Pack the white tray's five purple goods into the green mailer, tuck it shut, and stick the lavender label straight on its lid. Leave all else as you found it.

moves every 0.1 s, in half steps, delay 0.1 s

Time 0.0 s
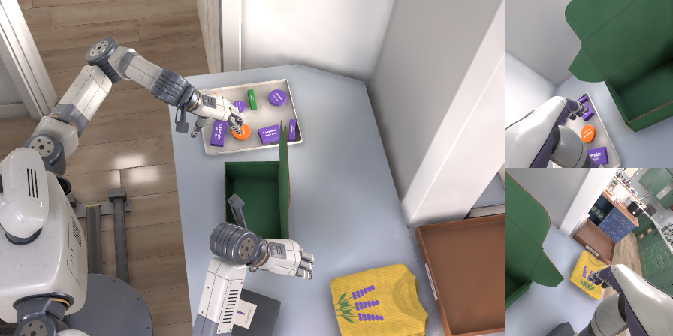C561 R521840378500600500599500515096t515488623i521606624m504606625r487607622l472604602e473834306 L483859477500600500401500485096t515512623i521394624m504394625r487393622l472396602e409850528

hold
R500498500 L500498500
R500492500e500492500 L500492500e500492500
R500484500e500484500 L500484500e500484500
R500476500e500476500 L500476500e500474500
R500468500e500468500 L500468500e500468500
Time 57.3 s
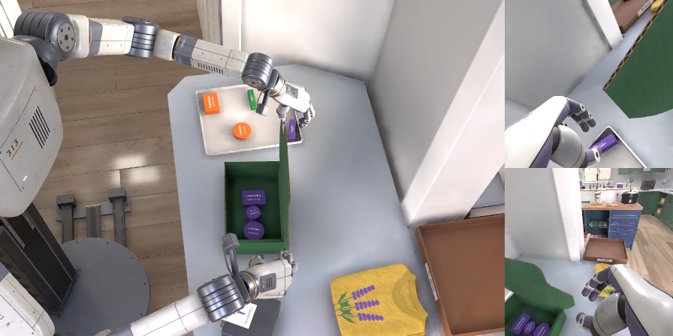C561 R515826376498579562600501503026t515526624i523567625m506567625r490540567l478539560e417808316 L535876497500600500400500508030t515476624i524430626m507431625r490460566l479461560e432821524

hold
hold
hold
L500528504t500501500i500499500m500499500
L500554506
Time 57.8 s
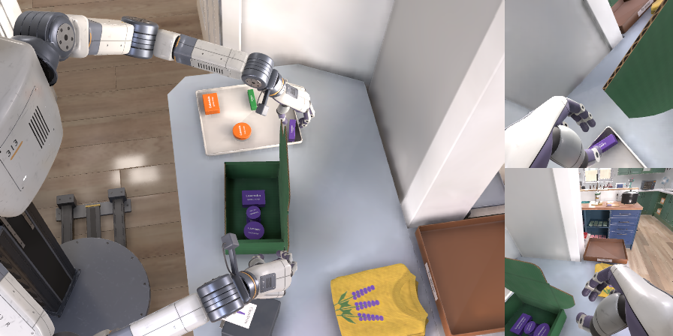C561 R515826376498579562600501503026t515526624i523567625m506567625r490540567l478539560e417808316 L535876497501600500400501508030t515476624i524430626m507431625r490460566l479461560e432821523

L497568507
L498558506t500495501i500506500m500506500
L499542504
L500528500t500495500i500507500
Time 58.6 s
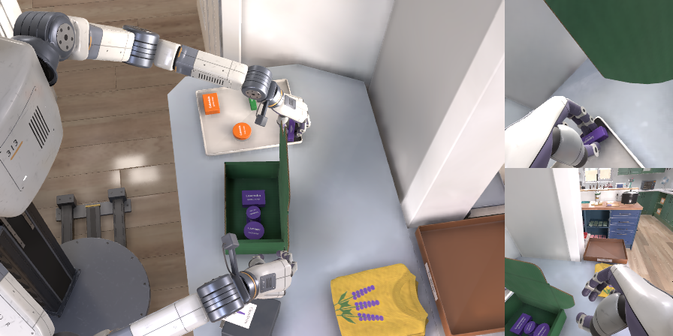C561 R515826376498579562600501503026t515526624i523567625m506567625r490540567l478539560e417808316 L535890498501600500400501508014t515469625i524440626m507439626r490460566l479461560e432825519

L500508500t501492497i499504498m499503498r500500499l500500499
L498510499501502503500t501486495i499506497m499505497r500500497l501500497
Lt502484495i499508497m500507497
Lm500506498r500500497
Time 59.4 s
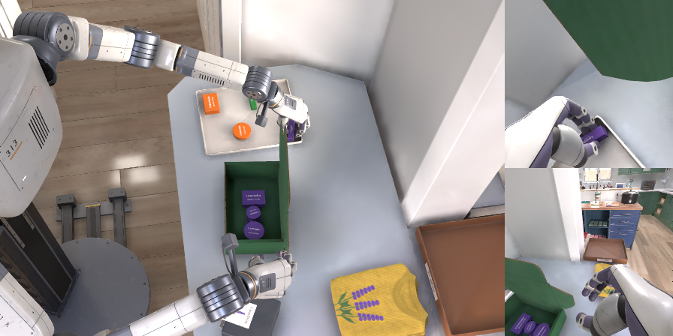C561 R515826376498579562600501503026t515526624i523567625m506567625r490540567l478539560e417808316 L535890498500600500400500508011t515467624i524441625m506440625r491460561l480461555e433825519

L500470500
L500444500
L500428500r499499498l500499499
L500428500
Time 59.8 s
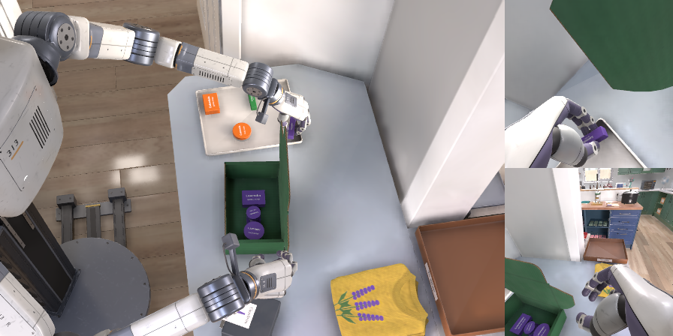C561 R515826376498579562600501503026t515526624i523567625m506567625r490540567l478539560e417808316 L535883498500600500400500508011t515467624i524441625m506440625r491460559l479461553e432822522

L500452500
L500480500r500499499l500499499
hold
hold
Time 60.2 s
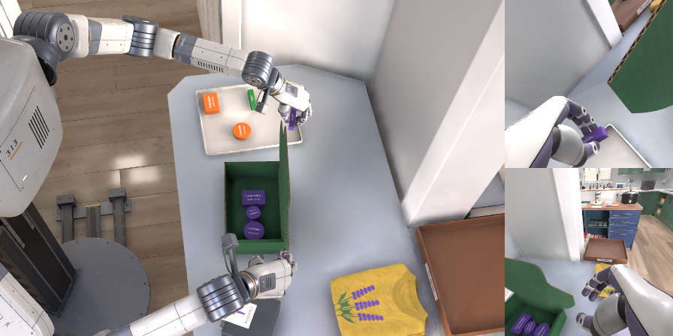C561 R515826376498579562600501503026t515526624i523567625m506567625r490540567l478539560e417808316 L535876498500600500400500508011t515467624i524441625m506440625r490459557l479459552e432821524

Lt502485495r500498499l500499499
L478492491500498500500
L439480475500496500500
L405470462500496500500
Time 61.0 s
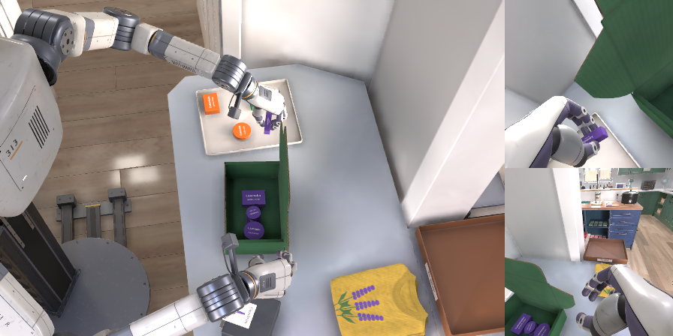C561 R515826376498579562600500503026t515526624i523567625m506567625r490540567l478539560e417808316 L513868488500600500400500505011t515467624i524441625m506440625r490457556l478458551e416822531

L464488408499496502500
L482494394499496502500
L498496383499494502500
L506498377500494500500
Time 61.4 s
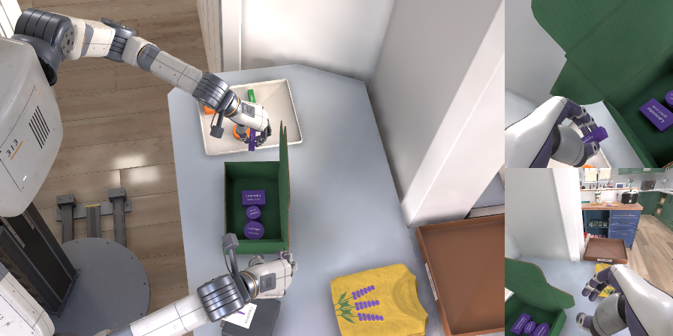C561 R515826376498579562600501503026t515526624i523567625m506567625r490540567l478539560e417808316 L506866470500600500400500501011t515467624i524441625m506440625r490457556l478458551e418830520

L509500376500496500500
L508516395500496500500
L505542424
L502570458e496516466
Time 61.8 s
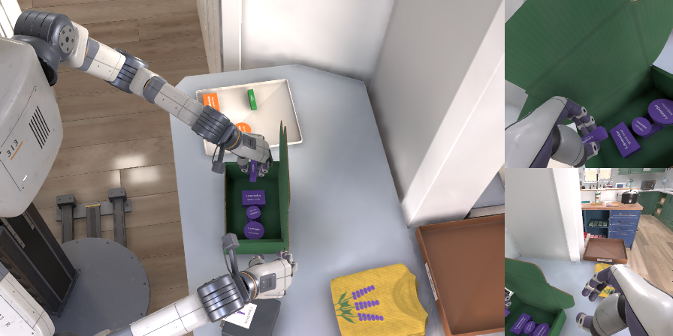C561 R515826376498579562600501503026t515526624i523567625m506567625r490540567l478539560e417808316 L508868448500600500400500498011t515467624i524441625m506440625r490457556l478458551e424837503

L500588483
L499584497
L499564502
L499538502t501493498i499504499m500503499
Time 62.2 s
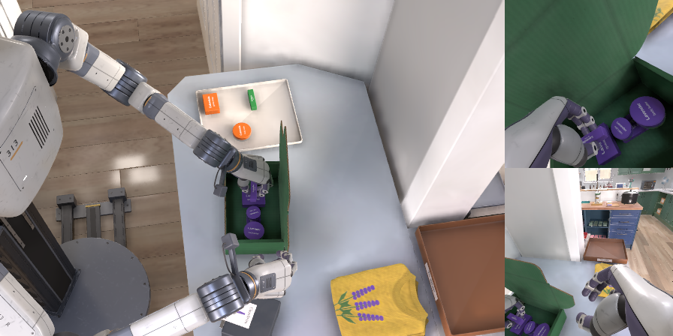C561 R515826376498579562600501503026t515526624i523567625m506567625r490540567l478539560e417808316 L508883445500600500400500498011t515467624i524441625m506440625r490457556l478458551e421839500

L500516500t500499500i500501500m500501500
Lt500502500i500498500m500498500
Lt500504500i500495500m500495500
Lt500506500i500492500m500492500r500501502l500501501
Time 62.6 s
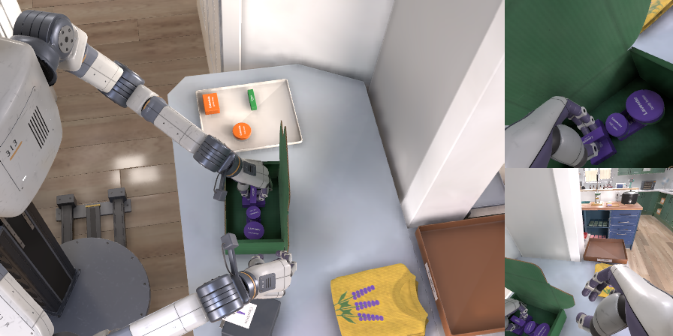C561 R515826376498579562600500503026t515526624i523567625m506567625r490540567l478539560e417808316 L508886445500600500400500498015t514469625i524440625m507439625r490457556l478458551e421839500

Li500492500r500503503l501503503
Lt501504500i500496500m500497500r500502506l501502505
Lt501504500r500501504
Lr500500503l500500502
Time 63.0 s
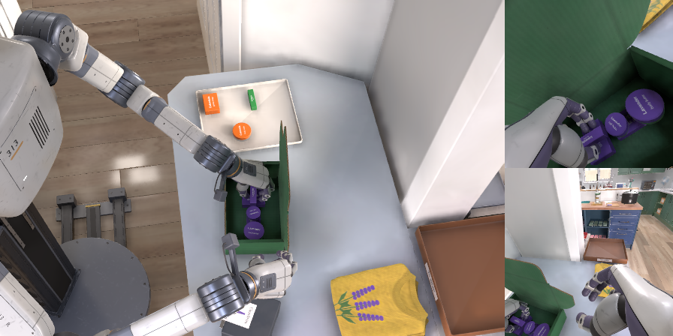C561 R515826376498579562600501503026t515526624i523567625m506567625r490540567l478539560e417808316 L508887445500600500400500498026t515473624i524432625m507432625r490460560l479461555e421839500

Li499501500r500500502l500500503
Lr500500502
Lr500500504l500500503
Lt500495499i500502499m500502499r500500502
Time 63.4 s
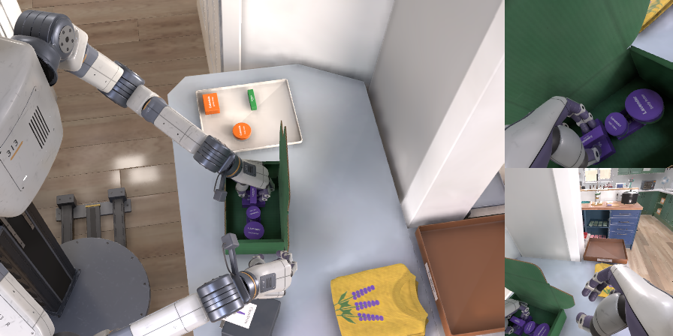C561 R515826376498579562600501503026t515526624i523567625m506567625r490540567l478539560e417808316 L508887445500600500400500498028t515475624i524433625m507432625r490460563l478461558e421839500

Lt501490498i500504499m500504499r500499498l501500498
Lt501489498i500505499m500505499r500500497
L500494500r500500497
L500468500t499507502i500497501m500497501r500500502l500500502
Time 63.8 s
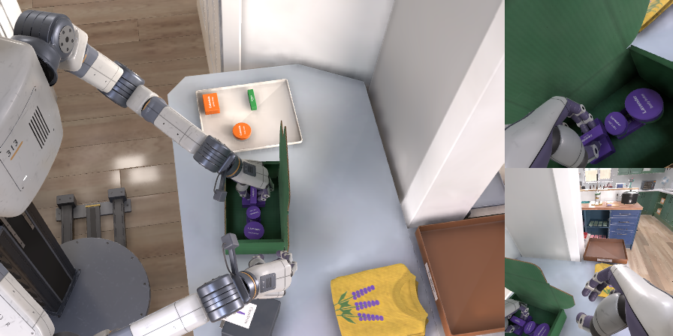C561 R515826376498579562600501503026t515526624i523567625m506567625r490540567l478539560e417808316 L508887445500600500400500498015t516466623i524436624m507436624r491459563l479461557e421839500

L502436501t499505502i500498501m500499501r499500504l500500503
L502408505498500499500t500499500i500501500m500501500r499500502l500500502
L502398516t500501500i500501500m500500501r500500502l500500501
L504400538491500501500i500500501m500499500e518476542
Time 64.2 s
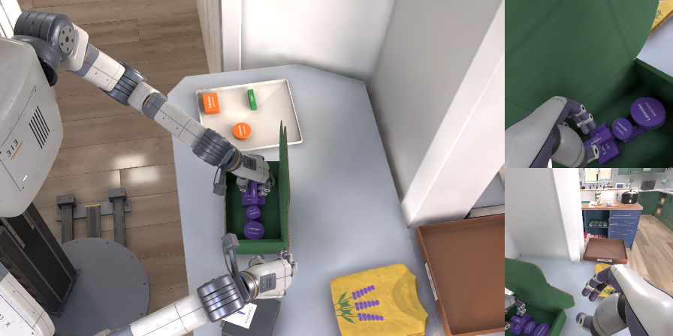C561 R515826376498579562600501503026t515526624i523567625m506567625r490540567l478539560e417808316 L508874445500600499400500498018t515469624i524436625m507436625r490460565l479461559e423838503

R501502503498500499500t500501500i500501500 L508408561487500501500i500499500
R512512518490500498500t500505499i500499500m500498499r500500499l501500499 L510414582483500500500
R523522535481500499500t500502500i500498500m500498500l501500500 L510420588481500499500
R531530545475500498500t500504499i500499500m500498499l500500499 L509422590480500501500
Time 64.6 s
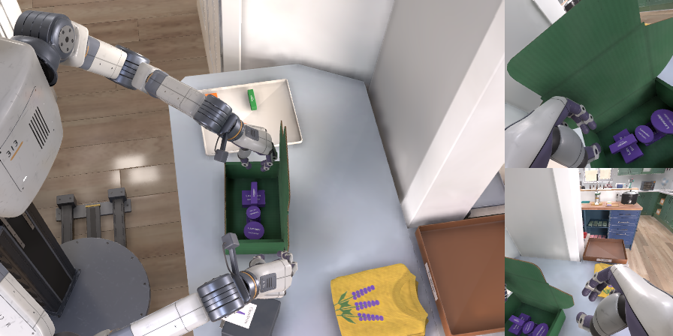C561 R517827378498581559600500503023t515529624i523567625m506566625r490540566l479539559e420807318 L509856457500600491400500497022t515472624i524435625m507434625r490460566l479461559e423831515

R531534545474500500500t500507498i500497499m500497499r500500498l500500498 L514424590480500501500
R532532543474500500500t500499500i500499500m501500500r500500501l500499500 L524430581480500501500
R532532543475498498500m500501501r500500501l500500501 L536444571481500499500
R532532543473498498500 L565470552483500500500
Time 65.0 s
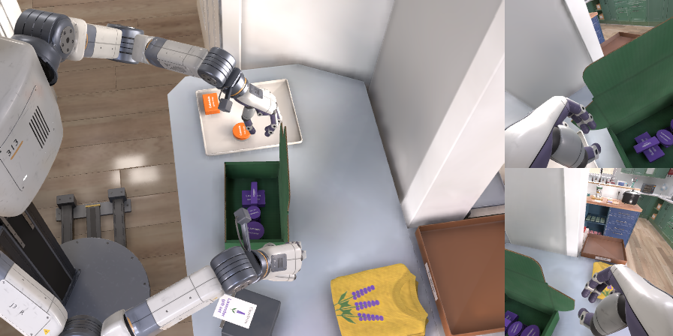C561 R523834386498590544600501503018t515532623i523565625m506564625r490540566l479539559e428805327 L512841473500597477400500497022t515472624i524435625m507434625r490460566l479461559e423824526

R530532542475500498500 L584494532485500500500
R521520528483500500500 L566506514
L531506504
hold
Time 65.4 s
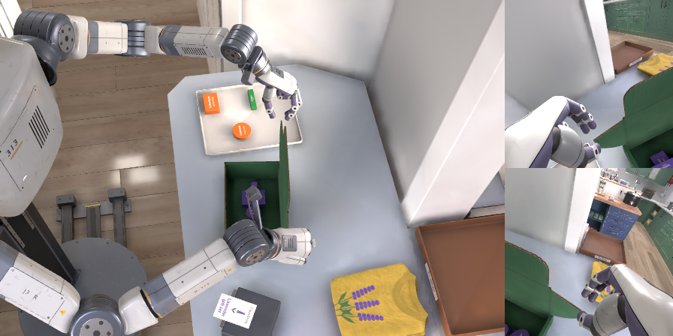C561 R528839392498595531600501504021t515529624i523565625m506565625r490540566l478539560e433803334 L526840479500595469400499498022t515472624i524435625m507434625r490460566l479461559e429823524

hold
hold
hold
R504504501
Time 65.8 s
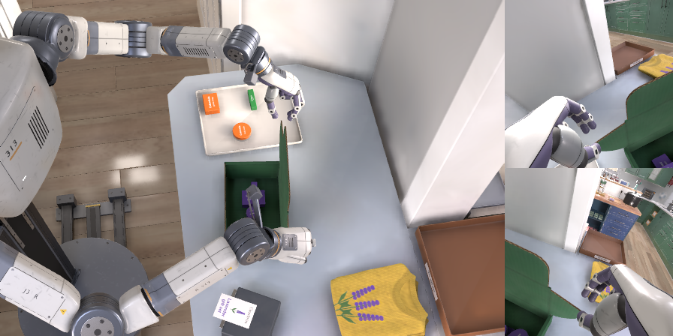C561 R527839392498595531600500504021t515529624i523565625m506565625r490540566l478539560e433803334 L525839478500595469400500498022t515472624i524435625m507434625r490460566l479461559e429823524

R504504501 L502502501
R502504501
L499500502
R500500500
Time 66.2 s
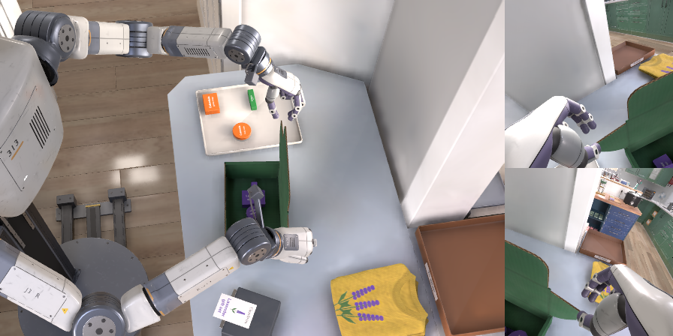C561 R528840392498595531600501504021t515529624i523565625m506565625r490540566l478539560e433803335 L525840479500595469400499498022t515472624i524435625m507434625r490460566l479461559e429823524

hold
hold
R500520506500502500500 L499520493
R498540514e498510510 L499540487
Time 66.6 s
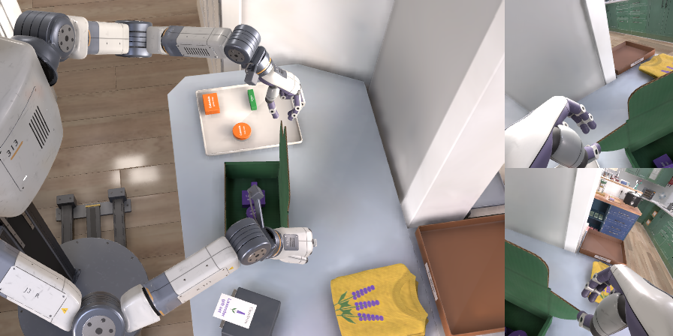C561 R528840392498595531600500504021t515529624i523565625m506565625r490540566l478539560e433804335 L526840479500595469400500498022t515472624i524435625m507434625r490460566l479461559e429823524

R497552518 L499552482
R500544515t500504500i500496500m500495500 L502544486498498499500t500496500i500504500m500505500
R500532511 L500532489
R500518506t500504500i500496500m500495500 L500518494t500496500m500505500
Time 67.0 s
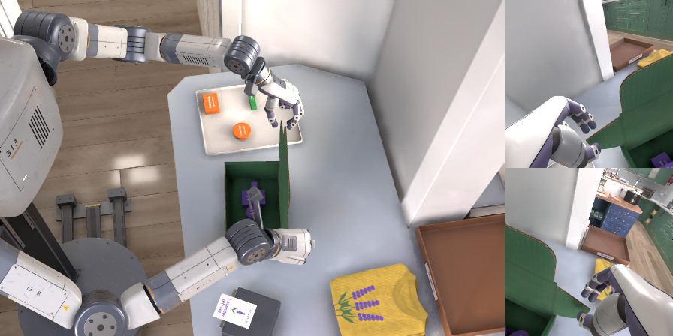C561 R528849395498595531600501503018t515530624i523563625m506563625r490540566l478539560e432806338 L526849476500595469400500497018t515470624i524437625m507437625r490460566l479461559e427826521

R499508502t500503500i500496500m500495500 L499508497t500497500i500504500m500505500
R497504501500502500500t500503500i500496500m500495500 L498504499500498500500t500497500i500504500m500505500
R492502499500514504500t500503500i500496500m500495500 L492502499500486504500t500497500i500504500m500505500
R485500500501528509500t500503500i500495500m500495500 L486500498499472508500t500497500i500504500m500505500
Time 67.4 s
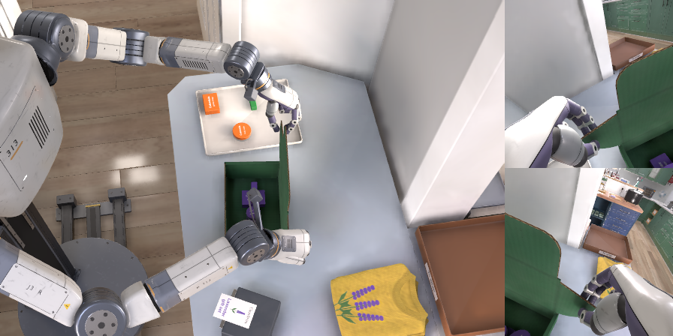C561 R528850396499595531600501502008t515534624i523558625m506557626r490540566l478539560e432807338 L525850475501595469400499496008t515466624i524442625m507443625r490460566l479461559e426827520

R480500501500536511500t500503500i500495500m500495500 L479498498498464510500t500496500i500504500m500505500
R480498503503538510500t500504500i500495500 L478500495498462510500i500504500m500505500
R479498504503538510500t500501500i500499500m500498499 L478500495498462510500t500502500i500505500m500500499
R478500506504538510500t501505498i500499499m500496497r500500498l501500499 L480500492496462511500t500498500i499500500m499503499
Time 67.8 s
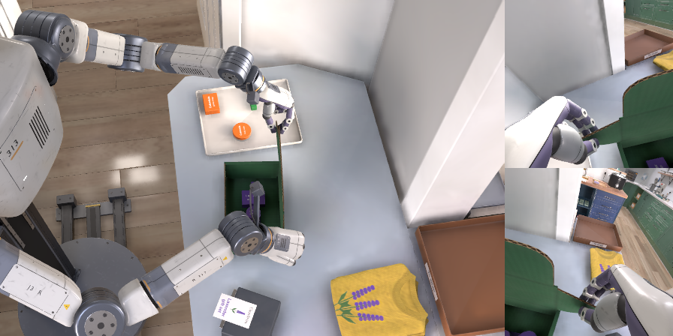C561 R524850396500595532597507479002t515536625i523553626m506554627r490540566l478539560e431810339 L522850475502595468404493472002t515464624i524446625m507446626r490460566l479461559e425831516

R477502508504538510500t502510496i499498498m500494496r500500497l501500497 L480500490494462510500t501493498i499501499m499505498r500500498l500500499
R478502511506538511500t502511496i499497498 L479502487494464510500t501489497i499502498m499507497r500500497l500500497
R480500513507538509500i499497499m499492496r500500497l501500497 L480502485492464510500t502489496m499508496l501500497
R478498517507538509500m499491496r500500497e503506520 L481500484492462510500i500503499m499510496r500500497
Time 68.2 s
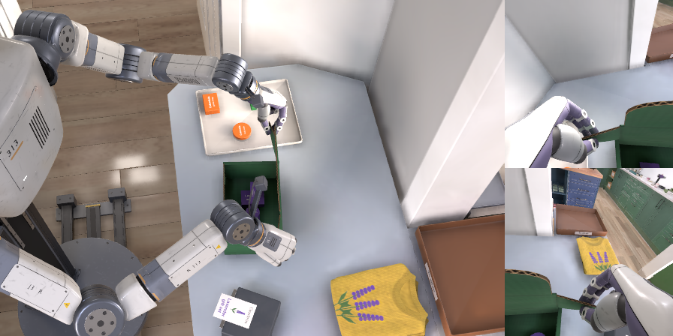C561 R520851396502594535588515454000t514538623i523551624m507555626r490540563l479539557e430813342 L518851474504594466415486450000t514462624i523448624m506446626r490460564l479461557e424834510

R479500520509538510500l500500498 L481500484490462509500m500509496r500500497l501499498
R481500520510536508500t503508498r500500497l500500498 L481502482491462507500l501500498
R483502521511536509500 L483502483489464506500i499504499m500507497r500500497l500500498
R485502522510536506500m499493497r500501497l500501498 L487502480489464506500t500490497m499506497l500500498
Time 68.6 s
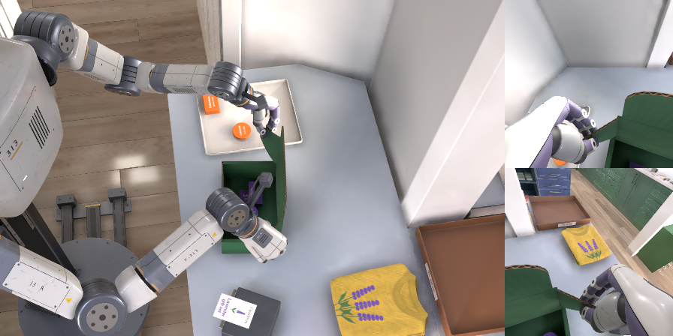C561 R516850399507592539573522435000t515538624i523552624m506553625r490540560l479540554e429814346 L514850471510592462431478431000t516462624i524448625m507448625r491460561l479460555e423838502

R485502522512538507500 L487504480489464506500i499504498r500500497l500500498
R487502523512538507500 L487504478487462506500
R488502523513538505500t502510497m500495498r500501498l500501498 L490504477487462506500r499499498l500499498
R488502523513536505500e504502523 L490504477485464505500e500510457
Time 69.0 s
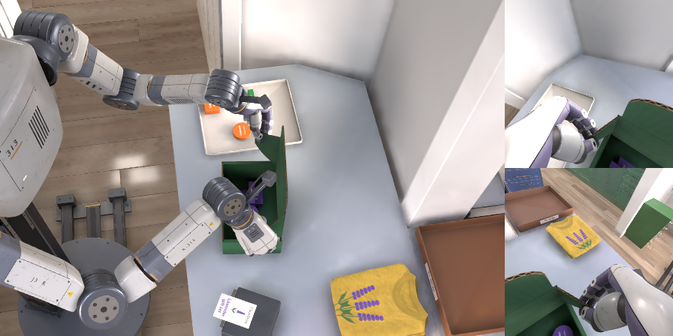C561 R514851403514589543553530421000t515537624i523552625m506552625r490541558l478541553e429817353 L512850468517589458452470418000t516462624i524448624m506448625r491460558l479460553e423841493

R490502524514536503500e508494512 L493504475486464503500e499508459
R492504525514536503500i499496498r499501499e511488509 L493504475486464503500r500499499l500499499e498508458
R494504526514536502500e511490511 L493504474485464500500e501506466
R494504526514536502500e511490511 L496506473485464500500e502504479
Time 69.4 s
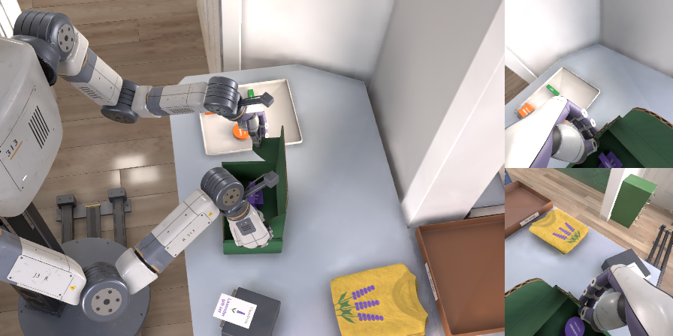C561 R512851406524586546531538413001t516537624i523552625m506553625r490542556l478541551e430816355 L510851464526586456474462411001t516463624i524447625m506447625r490459557l478459551e423842486

R496502526515538500500e510490513 L498506473483464500500r500498499e504500489
R498502525515534500500e508490512 L500504472483466500500e506498490
R501502520513522501500e505494509 L502504479487478499500e503500493
Re503498503
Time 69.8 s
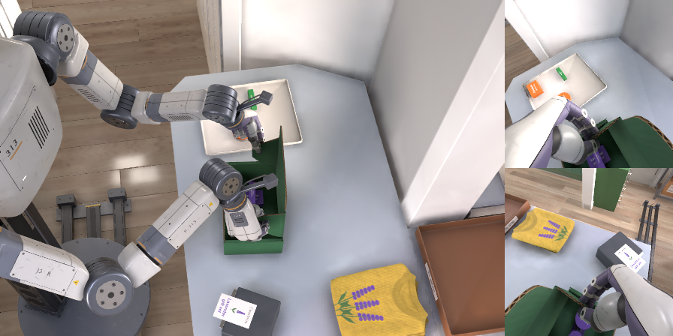C561 R512851410535582545510545411003t516535625i523553624m506554625r490542556l478541551e432814357 L510851460538582457496454411003t516465625i524447625m506446625r490457556l478459551e424842484

R501500507504500500500
Lt499486496m500507498
hold
hold
